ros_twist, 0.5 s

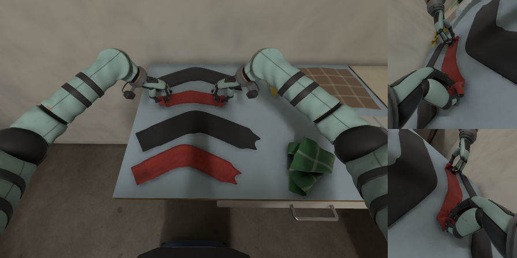R 661 -107 138, 0 0 -100, 47 88 0, 6, tips 14 36 99, 18 51 102, 4 58 103. L 658 122 138, 0 0 -100, -46 89 0, 6, tips 14 -36 99, 18 -51 102, 3 -58 103. Base. Head 0 38. Camera 228 0 567, 58 0 -82, 0 -100 0

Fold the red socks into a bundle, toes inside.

right_twist: {linear: {x: 0.004, y: 0.010, z: 0.001}, angular: {x: 0.00, y: 0.00, z: 0.00}}
right_gripper: {position: 0.000}
right_thumb: {thumb_x: -0.003, thumb_y: -0.012, thumb_z: 0.011}
right_index: {index_x: -0.001, index_y: 0.002, index_z: 0.004}
right_middle: {middle_x: 0.000, middle_y: -0.008, middle_z: 0.003}
left_twist: {linear: {x: 0.004, y: -0.009, z: 0.001}, angular: {x: 0.00, y: 0.00, z: 0.00}}
left_gripper: {position: 0.000}
left_thumb: {thumb_x: -0.002, thumb_y: 0.012, thumb_z: 0.011}
left_index: {index_x: 0.001, index_y: -0.002, index_z: 0.004}
left_middle: {middle_x: 0.000, middle_y: 0.008, middle_z: 0.003}
cmd_vel: {linear: {x: 0.000, y: 0.000}, angular: {z: 0.000}}
head: {pan: 0.00, tilt: 0.00}
